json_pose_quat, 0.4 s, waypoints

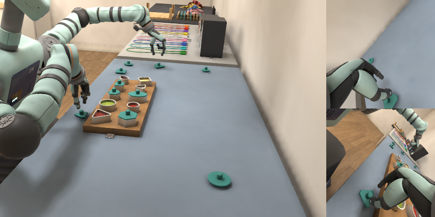R 374 -52 50, 0 0 -100, 15 99 0, 16, tips 13 19 104, 13 60 105, 5 36 62. L 563 508 87, 0 0 -100, -100 4 0, 17, tips 13 -19 105, 13 -60 106, 6 -37 63. Base. Camera 702 -926 463, -6 90 -42, 99 9 5
{"right": {"position": [0.374, -0.052, 0.050], "rotation": [0.000, -0.075, -0.997, -0.001], "gripper": 0.016, "thumb": [0.013, 0.019, 0.104], "index": [0.013, 0.060, 0.105], "middle": [0.005, 0.036, 0.062]}, "left": {"position": [0.563, 0.508, 0.087], "rotation": [0.002, 0.694, -0.720, 0.000], "gripper": 0.017, "thumb": [0.013, -0.019, 0.105], "index": [0.013, -0.060, 0.106], "middle": [0.006, -0.037, 0.063]}, "base": [0.000, 0.000, 0.000]}

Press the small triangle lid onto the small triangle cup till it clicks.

{"right": {"position": [0.374, -0.051, 0.050], "index": [0.012, 0.060, 0.105]}, "left": {"position": [0.565, 0.555, 0.049], "rotation": [0.002, 0.713, -0.701, -0.001], "thumb": [0.013, -0.018, 0.104], "index": [0.013, -0.060, 0.105]}}
